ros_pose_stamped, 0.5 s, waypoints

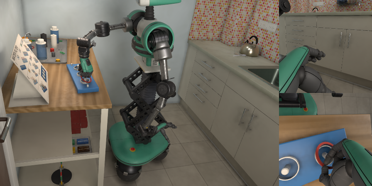R 476 121 912, 41 -39 -82, -61 55 -57, 0, tips 18 37 107, 19 53 108, 7 45 64, -11 42 57, -22 41 52. L -112 351 566, -77 31 -56, 61 63 -48, 96, tips 15 12 123, 21 -106 124, 4 -106 125, -13 -107 122, -28 -104 102. Base. Camera 579 1476 1532, -31 -83 -47, -95 28 12
right_pose: {position: {x: 0.4761, y: 0.1213, z: 0.9122}, orientation: {x: -0.387, y: 0.873, z: -0.273, w: 0.116}}
right_gripper: {position: 0.0000}
right_thumb: {thumb_x: 0.0176, thumb_y: 0.0367, thumb_z: 0.1066}
right_index: {index_x: 0.0191, index_y: 0.0528, index_z: 0.1079}
right_middle: {middle_x: 0.0067, middle_y: 0.0447, middle_z: 0.0644}
right_ring: {ring_x: -0.0105, ring_y: 0.0422, ring_z: 0.0571}
right_little: {little_x: -0.0218, little_y: 0.0411, little_z: 0.0522}
left_pose: {position: {x: -0.1117, y: 0.3506, z: 0.5659}, orientation: {x: -0.425, y: -0.773, z: 0.054, w: 0.468}}
left_gripper: {position: 0.0960}
left_thumb: {thumb_x: 0.0151, thumb_y: 0.0120, thumb_z: 0.1231}
left_index: {index_x: 0.0211, index_y: -0.1057, index_z: 0.1242}
left_middle: {middle_x: 0.0040, middle_y: -0.1062, middle_z: 0.1253}
left_ring: {ring_x: -0.0125, ring_y: -0.1069, ring_z: 0.1215}
left_little: {little_x: -0.0281, little_y: -0.1044, little_z: 0.1022}
base: {forward: 0.0000, left: 0.0000, turn_left: 0.000}

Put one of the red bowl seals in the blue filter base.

right_pose: {position: {x: 0.4791, y: 0.1198, z: 0.9116}, orientation: {x: -0.387, y: 0.873, z: -0.273, w: 0.117}}
right_gripper: {position: 0.0008}
right_thumb: {thumb_x: 0.0178, thumb_y: 0.0412, thumb_z: 0.1046}
right_index: {index_x: 0.0200, index_y: 0.0493, index_z: 0.1054}
right_middle: {middle_x: 0.0067, middle_y: 0.0448, middle_z: 0.0644}
right_ring: {ring_x: -0.0098, ring_y: 0.0416, ring_z: 0.0578}
right_little: {little_x: -0.0211, little_y: 0.0402, little_z: 0.0528}
left_pose: {position: {x: -0.1118, y: 0.3505, z: 0.5661}, orientation: {x: -0.423, y: -0.773, z: 0.052, w: 0.469}}
base: {forward: -0.0003, left: -0.0002, turn_left: 0.000}
